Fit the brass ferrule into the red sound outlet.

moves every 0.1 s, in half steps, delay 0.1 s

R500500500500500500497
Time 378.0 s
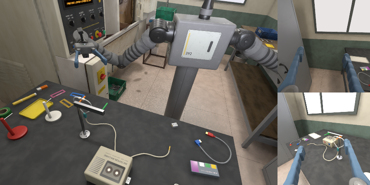C538 R450591416546514412412493453124e477632508 L718531375481519404404518522124e738600458

R513502491503502500500
R532504476510504499480
R560504456521510500500
R585502436534516499460
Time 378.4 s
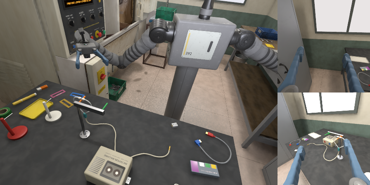C538 R453591414544517412411495454119e478632508 L718531375481519404404518522124e738600458

R606500421545526500469e476488476
R621496410557532500473e443462460
R627494407559538500500
R628492409561542502500
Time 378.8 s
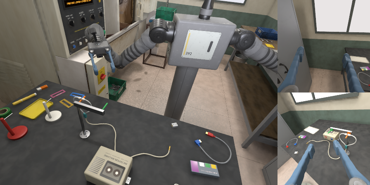C538 R471591400532541415406506468058e474631504 L718531375481519404404518522124e738600458

R604494428548538503500e389376409
R562496458528526501500e438428419
Re491496436
R503500497e518536446
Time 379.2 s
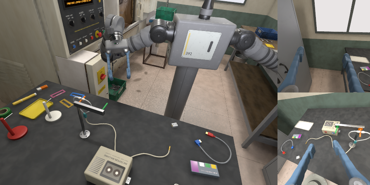C538 R486590388515562423401511490058e456612491 L718531375481519404404518522124e738599458

Re528544448
R501500499500498500497e528542448
R515502489506504500500e504506451
R535504474514512501500e470450455
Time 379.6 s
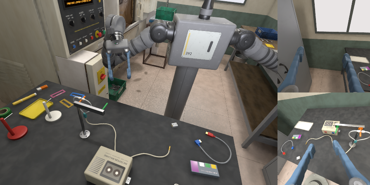C538 R487590388515562423401512490058e460619482 L718531375481519404404518522124e738600458

R555506459521518503500e437392454
R563506454524522503500e426354448
R560510456523522501500e441354440
R556514460520520501500e462376434
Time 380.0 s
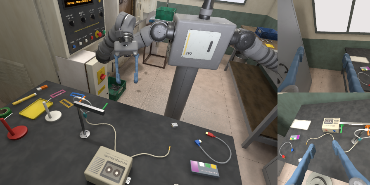C538 R496591381507571430401511501055e452605474 L718531375481519404404518522124e738600458

R550518463517516501500e487416423
R549520464514516501500e509452408
R551520464514516501500
R562528458514516501500
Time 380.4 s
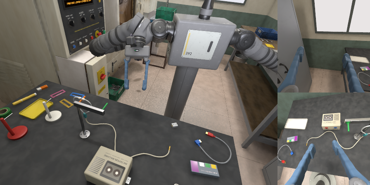C538 R504594375499578438401509514055e448588461 L718531375481519404404518522124e738599458

R572540449517518501500e546476378
R584554441518518502500e550456377
R590572435517520504500e554442381
R596590433515518505500e564448386
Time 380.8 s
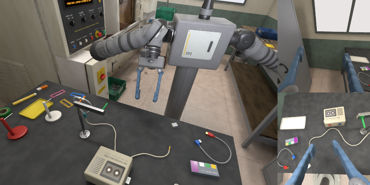C538 R516602366492584447403506525055e455584440 L718531375481519404404518522124e738599458

R594610434514516504500e572466395
R588620437511514503500e577486406
R579626445508512503500e572506424
R569624451506508500500e567520440
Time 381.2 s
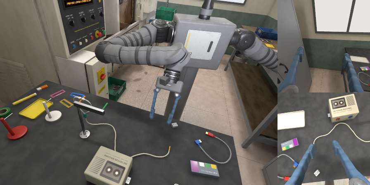C538 R532620354484588455406501535055e466576421 L718531375481519404404518522124e738599458

R556608463e552524459
R541586474e535524476
R523552487
R510526493
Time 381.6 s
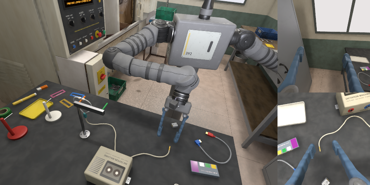C538 R540637348482589458408499538055e476579412 L718531375481519404404518522124e738600458

hold
hold
hold
R501500501500500500500
hold
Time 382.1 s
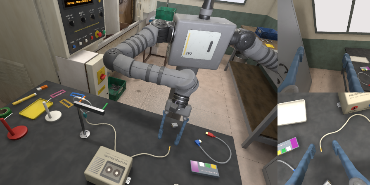C538 R541639347483589457407500538055e477581412 L718531375481519404404518522124e738600458

hold
R505510493510500496485e506492495
R508522485523498493466e513486488
R510534478539496486500e524478479
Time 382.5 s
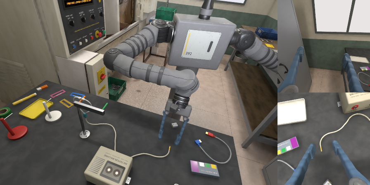C538 R541640347484590460407500538055e477580411 L718531375481519404404518522124e738600458

R513540475549494483465e534484472
R512548478554494479500
R512556481554496479500
R509556486539496484500
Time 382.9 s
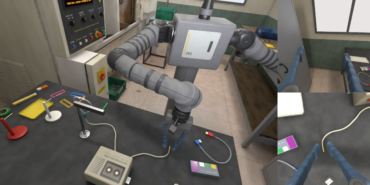C538 R543647343494599486406499535020e483578407 L718531375481519404404518522124e738600458

R505550493522498491500
R501540499
R500530500
hold
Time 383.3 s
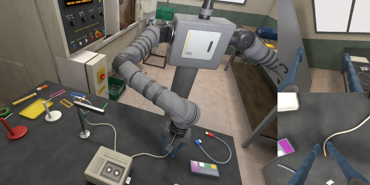C538 R544655342500600500406500533020e489582404 L718531375481519404404518522124e738600458

R500510500
R500510500500500500500
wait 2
R500510500500500500490
R500510500500500500490
R500510500500500500490
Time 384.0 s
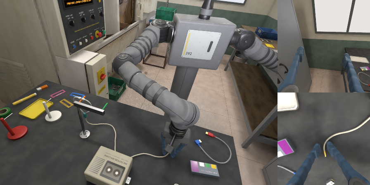C538 R544656342500600500406500534020e489582404 L718531375481519404404518522124e738600458

R500510500500500500491
R500508500500500500495
R500508500
hold
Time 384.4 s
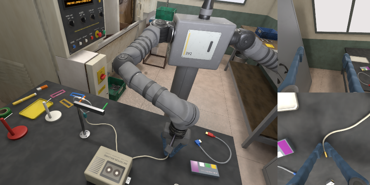C538 R544656342500600500406500534004e489583404 L718531375481519404404518522124e738600458

hold
hold
hold
hold
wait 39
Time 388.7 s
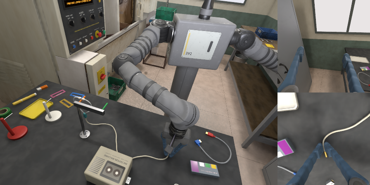C538 R544656342500600500406500534004e489583404 L718531375481519404404518522124e738600458

R499500501500498500500
R499486501500494500500
R493470504499478501500
R487456506498454504500
R477452510500430506500
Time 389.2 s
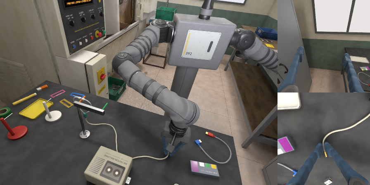C538 R544653342500600500404500527004e488581404 L718531375481519404404518522124e738600458

R468454515501410507500
R459462518503400506500
R456470520504394507500
R454478520505392509500
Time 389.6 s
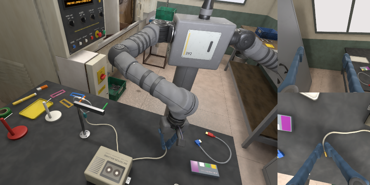C538 R538646345496600499403496475004e484573405 L718531375481519404404518522124e738600458

R454482520505392509500
R452486519505392509500
R452490519508392509500
R452494516509390510500
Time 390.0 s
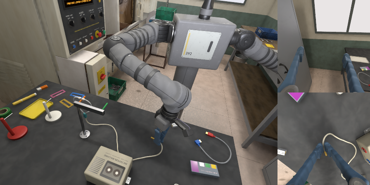C538 R530643348492600497437493422004e478566409 L718531375481519404404518522124e738600458

R451496514509392510500
R453498513512392511500
R451500512512392511500
R449502509514392512500
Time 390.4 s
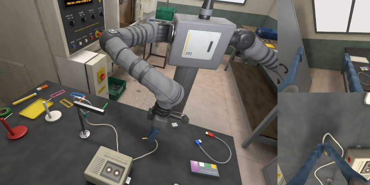C538 R522642351488599497497496400004e474560412 L718531375481519404404518522124e738600458

R447506507514392512500
R445508504515392511500
R442512498516392512500
R444516491516398512500
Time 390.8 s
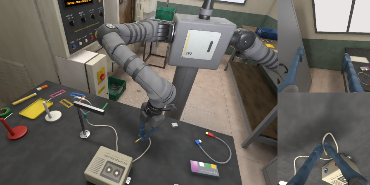C538 R513644352484599496557506418004e471556415 L718531375481519404404518522124e738600458

R447518480516406512500
R456518472514426509500
R465516464510450508500
R476510468504472504500
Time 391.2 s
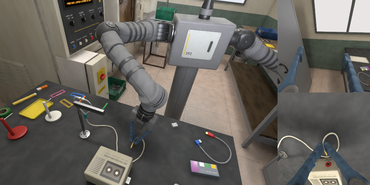C538 R504646349480598495589516458004e471554416 L718531375481519404404518522124e738600458

hold
R495502491
hold
hold
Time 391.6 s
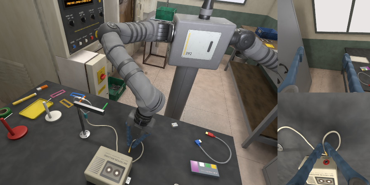C538 R502647346479598495592518466004e472554414 L718531375481519404404518522124e738600458

hold
R499500499496502501500
R499500496490506501500
R497500494486510502500
R496498493483512502500
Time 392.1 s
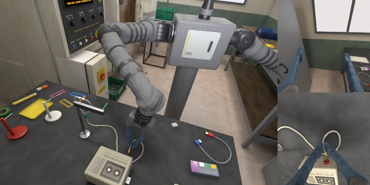C538 R502648345479597493592517464004e472554415 L718531375481519404404518522124e738600458

R496498490483512502500
R496498490483512502500
R496500490486510502500
R496500490489508502500
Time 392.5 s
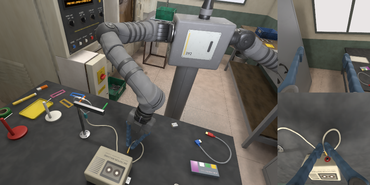C538 R501647344477596485589515457004e470555417 L718531375481519404404518522124e738600458

R498500491493504501500
hold
R499500499
hold
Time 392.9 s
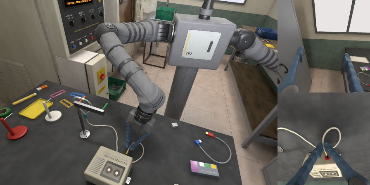C538 R501647342475595481587513453004e470555417 L718531375481519404404518522124e738600458

hold
R497500494
R496500490
R495500486
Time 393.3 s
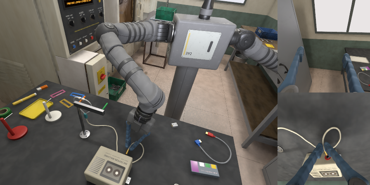C538 R501647342475595481587513453004e469555417 L718531375481519404404518522124e738600458

R495500486
R495500488
R496500490
R496498490
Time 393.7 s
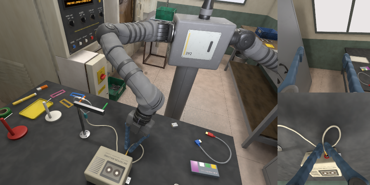C538 R500647340475595481587513453004e470556416 L718531375481519404404518522124e738600458

R498498489
R496498487
R495498486
R494498484
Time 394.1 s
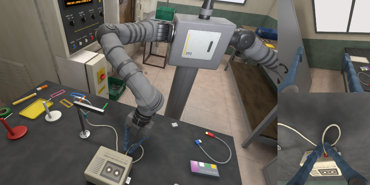C538 R499647339475595481587513453004e471556415 L718531375481519404404518522124e738600458

R495498483
hold
hold
hold
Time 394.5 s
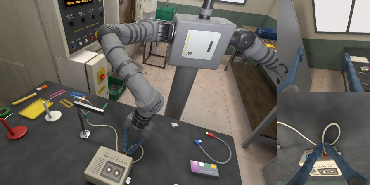C538 R499647337476595481587513453004e472556415 L718531375481519404404518522124e738600458

hold
R499500499
R500500503
R501498504
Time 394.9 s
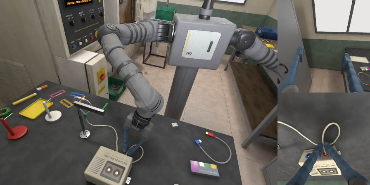C538 R499647337476595481587513453004e472556415 L718531375481519404404518522124e738600458

R501498504
hold
hold
hold
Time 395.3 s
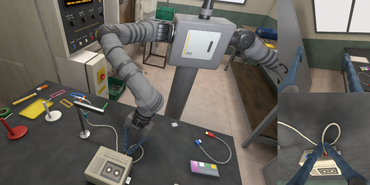C538 R499647338475595480587513453004e471556415 L718531375481519404404518522124e738600458

R501500501500500500523
hold
hold
hold
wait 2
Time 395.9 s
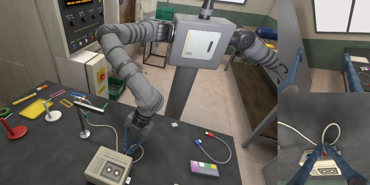C538 R499647338475595480587513453004e471556415 L718531375481519404404518522124e738600458

hold
hold
R503492503
R507474510
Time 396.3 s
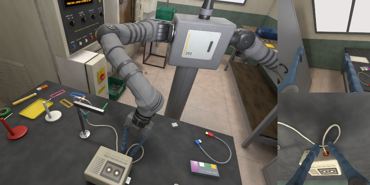C538 R499647338475595481587513453027e471556415 L718531375481519404404518522124e738600458

R514450522494498500518
R518424535486496499500
R520408546470492497540
R518398553453488496540e421480601
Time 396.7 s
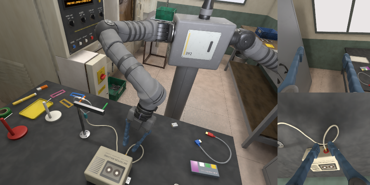C538 R501640341476594477588512453027e469552418 L718531375481519404404518522124e738600458

R518398559444484494540
R518400562441484494530
R514410557451486496500
R510428550465490497500
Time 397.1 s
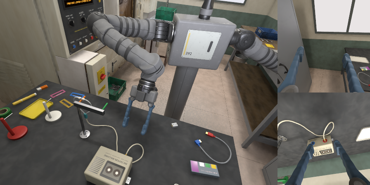C538 R504623350480584449591497459067e455550437 L718531375481519404404518522124e738600458

R507450534479494497500
hold
R501492507
hold
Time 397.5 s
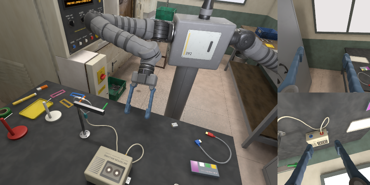C538 R506613357484574435593489465070e450551449 L718531375481519404404518522124e738600458

hold
R500500500
hold
hold
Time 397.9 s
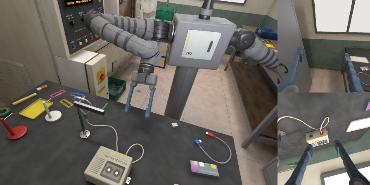C538 R506613357484574435593489465070e449551449 L718531375481519404404518522124e738600458

hold
hold
hold
hold
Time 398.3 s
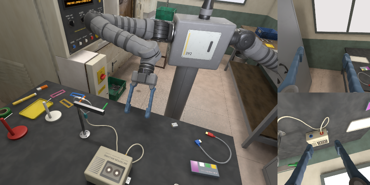C538 R506613357484574435593489465070e449551449 L718531375481519404404518522124e738600458

done
